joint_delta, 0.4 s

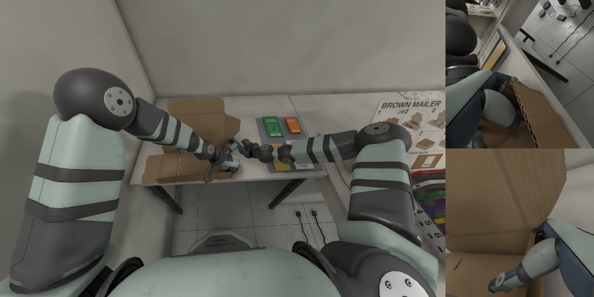R joints 100 40 40 111 -20 15 -5, 511 -30 804, -1 93 -38, 98 -7 -20, 81, tips 15 -11 103, 18 90 104, 3 90 105, -10 90 102. L joints 127 -8 24 108 -17 0 -65, 413 -61 769, 7 2 -100, -8 100 1, 13, tips 14 -21 104, 24 -45 103, 3 -48 104, -11 -50 101. Torso joints 614. Base. Head -5 54. Camera 127 -7 1337, 58 -5 -81, -8 -100 0

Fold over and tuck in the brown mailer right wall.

R497500500497496497496500t496504500i500499500m500500500r500500500 L500501500500499499499487t502471490i492518493m501510497r501502499 B500500500
